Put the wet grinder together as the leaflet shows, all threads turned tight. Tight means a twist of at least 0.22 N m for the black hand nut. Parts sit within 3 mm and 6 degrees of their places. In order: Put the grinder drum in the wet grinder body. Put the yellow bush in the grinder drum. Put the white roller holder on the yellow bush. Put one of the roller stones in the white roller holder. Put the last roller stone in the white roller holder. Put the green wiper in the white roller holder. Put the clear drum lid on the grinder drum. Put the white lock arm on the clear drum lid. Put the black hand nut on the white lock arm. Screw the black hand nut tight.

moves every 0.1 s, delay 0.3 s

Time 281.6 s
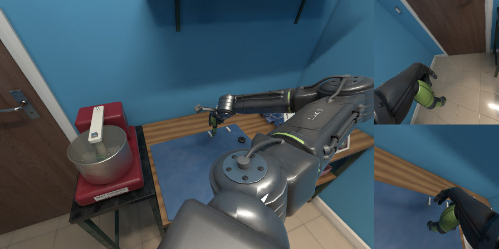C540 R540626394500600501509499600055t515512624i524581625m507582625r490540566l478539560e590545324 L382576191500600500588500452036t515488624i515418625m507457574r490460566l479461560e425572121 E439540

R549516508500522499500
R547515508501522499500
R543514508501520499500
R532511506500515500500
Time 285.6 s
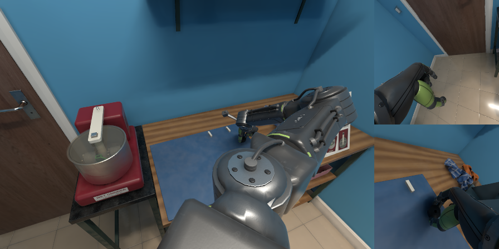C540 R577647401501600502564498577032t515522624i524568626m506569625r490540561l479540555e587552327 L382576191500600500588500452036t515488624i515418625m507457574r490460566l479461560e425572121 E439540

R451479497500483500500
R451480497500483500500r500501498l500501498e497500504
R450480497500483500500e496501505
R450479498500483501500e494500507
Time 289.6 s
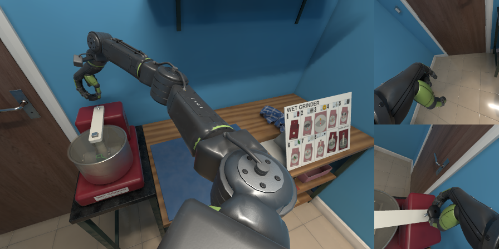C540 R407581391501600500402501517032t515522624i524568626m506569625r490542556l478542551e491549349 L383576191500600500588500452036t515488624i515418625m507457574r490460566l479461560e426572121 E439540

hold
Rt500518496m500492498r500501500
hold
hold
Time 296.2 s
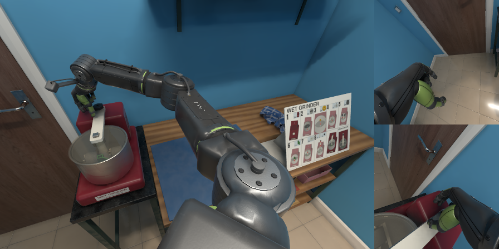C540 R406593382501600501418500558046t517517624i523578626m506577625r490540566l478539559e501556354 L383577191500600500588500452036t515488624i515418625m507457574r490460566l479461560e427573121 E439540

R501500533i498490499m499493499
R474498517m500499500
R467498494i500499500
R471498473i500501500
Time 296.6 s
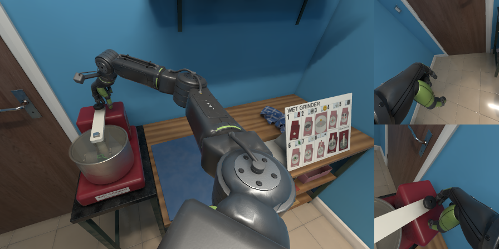C540 R416593398501600500418501558047t515516624i524579626m506578625r490540566l478539559e501555353 L383577191500600500588500452036t515488624i515418625m507457574r490460566l479461560e426572120 E439540

R475499465
R478498461t508503501
R494498461t513511501e511499505
R518500468
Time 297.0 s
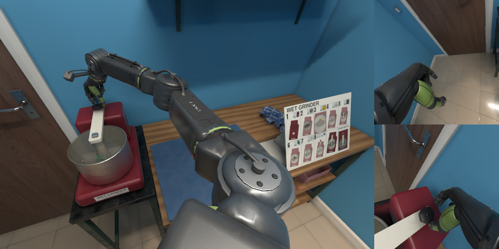C540 R404594395502600500418502558053t505510623i524577625m506577625r490540566l478539559e491554349 L383577191500600500588500452036t515488624i515418625m507457574r490460566l479461560e426572120 E439540

R532500496t501502500
R534499526t499500500
R533499541t498499500
R533500547
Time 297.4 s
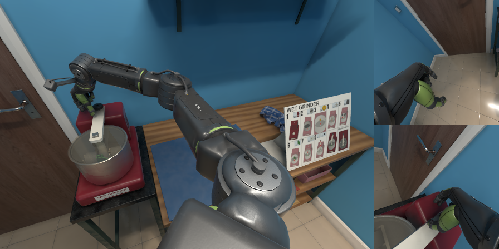C540 R405593381501600501418501557046t517517624i524578625m506577625r490540566l478539559e501555353 L383577191500600500588500452036t515488624i515418625m507457574r490460566l479461560e427572121 E439540

R513501539i498493500m498489498
R483498525i499493500m500498500
R468498503i500498500
R469499480e477495488
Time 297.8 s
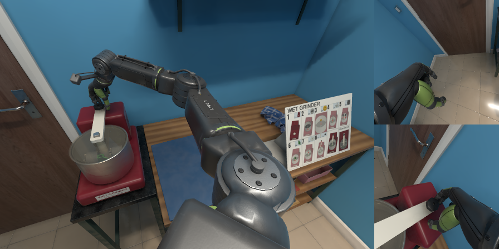C540 R416593397501600500418501558049t515516624i524580625m506579625r490540566l478539559e503555354 L383577191500600500588500452036t515488624i515418625m507457574r490460566l479461560e427572121 E439540

R474499467i500501500
R476498463
R486498460t513507501
R509499463t510512500
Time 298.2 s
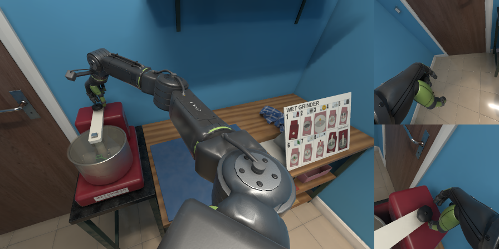C540 R405593396502600500418502558050t507512624i524577625m506578625r490540566l478539559e491553349 L383577191500600500588500452036t515488624i515418625m507457574r490460566l479461560e426572120 E439540

R528500484t502504500
R534499515t499500500
R533499537
R534500546m498497499e517499504
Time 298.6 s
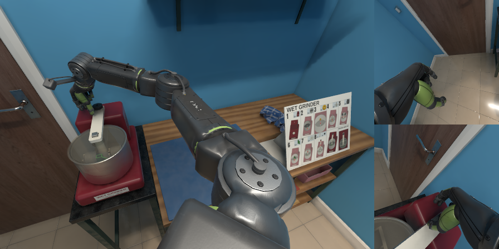C540 R403593381501600500418501557046t517516624i524578625m506578625r490540566l478539559e499554353 L383577191500600500588500452036t515488624i515418625m507457574r490460566l479461560e427572121 E439540

R522501542m497488498
R494499530t499500500i498490500m499495499
R471498512i500497500m500499500
R468498489i500499500m500501500
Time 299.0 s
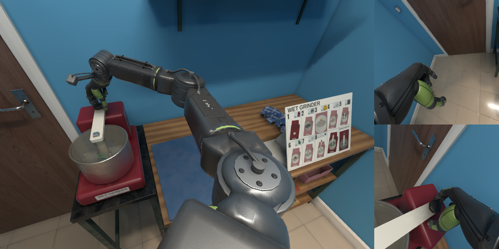C540 R416593396501600500418501557050t516516624i524583625m507579625r490540566l478539559e505554354 L383577191500600500588500452036t515488624i515418625m507457574r490460566l479461560e427572121 E439540

R472499471
R476499465i500501500
R480498460t510504501
R499498461t513512501e515498508
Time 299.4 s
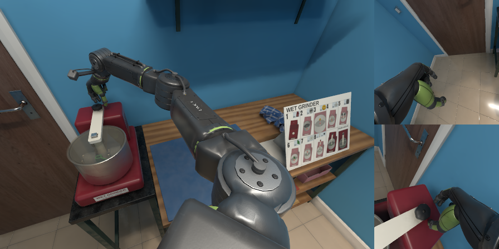C540 R405594397502600499418502558048t510514624i524577625m506577625r490540566l478539559e491554349 L383577191500600500588500452036t515488624i515418625m507457574r490460566l479461560e426572120 E439540

R522500472t505506500
R533500502t500501500
R534500530
R532499543
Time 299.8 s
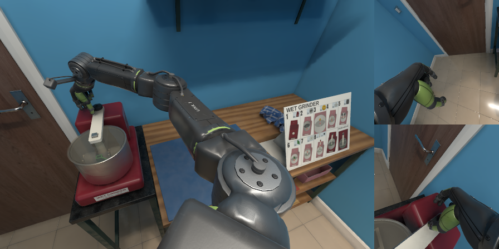C540 R402594382501600500418501557047t516516624i524578625m506578625r490540566l478539559e498554352 L383577191500600500588500452036t515488624i515418625m507457574r490460566l479461560e427573121 E439540

R531500545m497491499
R511500526i498491500m499491499
R486498504i499495500m500498500
R476499485i500499500
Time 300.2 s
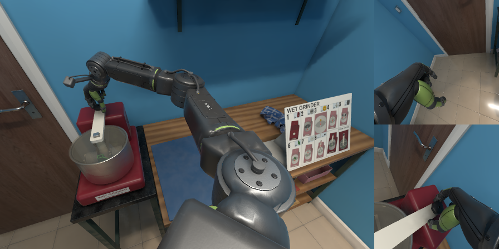C540 R414593394501600500418501557052t515516624i525586626m506581625r490540566l478539559e506555355 L383577191500600500588500452036t515488624i515418625m507457574r490460566l479461560e427573121 E439540

R479499478m500502500e486496495
R490499486m500501500
hold
R503499500
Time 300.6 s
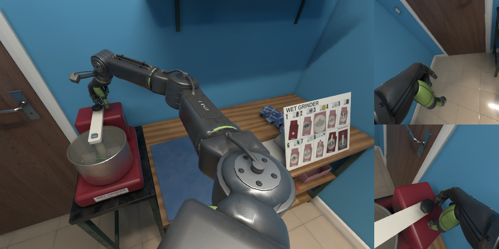C540 R409594393501600499418501558046t515516624i524577625m506577625r490540566l478539559e497554352 L383577191500600500588500452036t515488624i515418625m507457574r490460566l479461560e426573120 E439540

R502499500
R503499503
R510499513
R514499523
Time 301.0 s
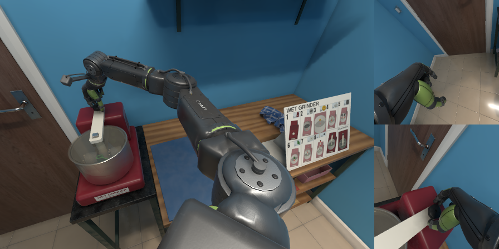C540 R407594391501600500418501558047t515516624i524578625m506578625r490540566l478539559e497554352 L383577191500600500588500452036t515488624i515418625m507457574r490460566l479461560e426573120 E439540

R505499525
R492499516
R482498493
R477498473
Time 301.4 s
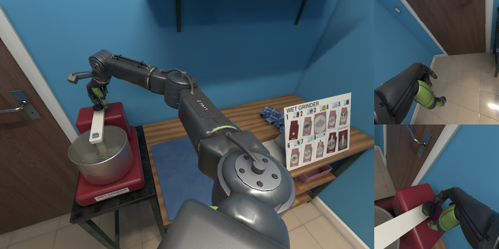C540 R411594399501600500418501558047t515516624i524578625m506578625r490540566l478539559e496554352 L383577191500600500588500452036t515488624i515418625m507457574r490460566l479461560e426573121 E439540

R477499465
R479498460t509503501
R496498459t514511501e513498507
R519500469e535498514
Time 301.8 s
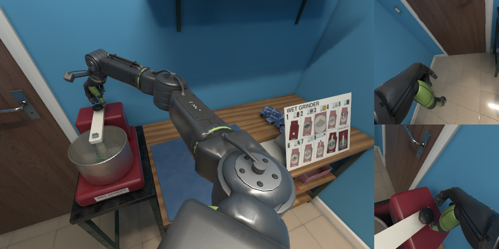C540 R404594395502600500418502558053t504510623i524578625m506578625r490540566l478539559e490554349 L383577191500600500588500452036t515488624i515418625m507457574r490460566l479461560e426573120 E439540

R532500499t501502500
R535499528t498500500
R533498542t498499500
R532500546
